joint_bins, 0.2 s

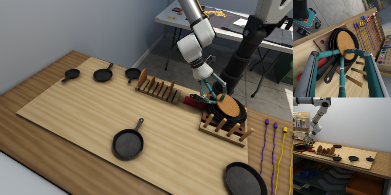R joints 57 103 -100 126 121 -21 -10, 326 -376 93, 39 55 -74, 92 -21 33, 20, tips 0 -16 199, 15 9 200, -14 8 199. Torso joints 485. Base. Camera 715 -824 596, -66 18 -73, 20 98 6

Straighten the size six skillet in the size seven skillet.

130 140 136 134 131 117 129 29 128 128 128 128 128 128 128 128 128 128 128 128 128
